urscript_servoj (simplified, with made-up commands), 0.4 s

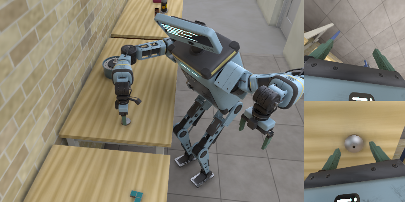R joints 124 12 -96 72 -85 87 -89, 582 -39 37, 0 0 -100, 51 86 0, 80. L joints 66 125 -24 106 122 -97 0, 288 557 256, 0 0 -100, 0 100 0, 110. Torso joints 363. Base. Camera 1036 963 1081, -41 -64 -65, -84 54 0
right: servoj([2.1579, 0.2037, -1.6679, 1.2595, -1.4885, 1.5099, -1.5603])
right: rq_move(70)
left: servoj([1.1601, 2.1904, -0.4239, 1.8495, 2.1278, -1.7015, -0.0056])
left: rq_move(0)
set_torso([0.363])
set_base([0.000, 0.000, 0.0000])

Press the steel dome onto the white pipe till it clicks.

right: servoj([2.1243, 0.2073, -1.6843, 1.2698, -1.5146, 1.4766, -1.5523])
